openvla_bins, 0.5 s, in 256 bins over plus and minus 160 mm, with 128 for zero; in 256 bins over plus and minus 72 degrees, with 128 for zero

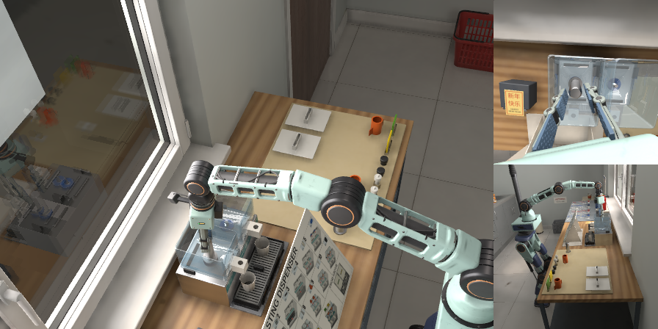R -114 211 1625, 0 63 77, 4 -77 63, 40. Base. Camera 1583, -8 -66 -75

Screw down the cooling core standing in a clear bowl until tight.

129 128 128 128 64 50 74 128 128 128
